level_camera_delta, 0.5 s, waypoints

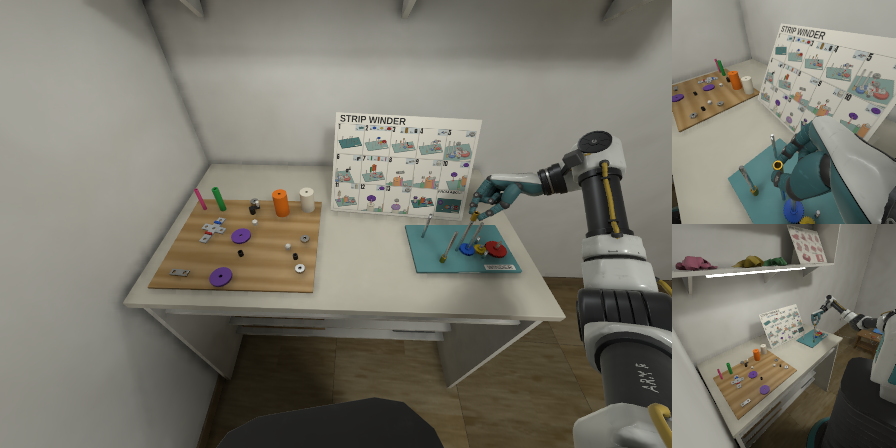R 348 440 459, -54 78 -32, -50 0 86, 2, tips 15 34 124, 16 58 125, 7 44 63, -10 42 57, -22 42 52. Base. Head -8 43. Camera 598, 0 72 69, 100 0 0

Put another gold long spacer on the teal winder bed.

R500559500500500500498t501509497i501492497m500500500r500500500l500500500 B500500500
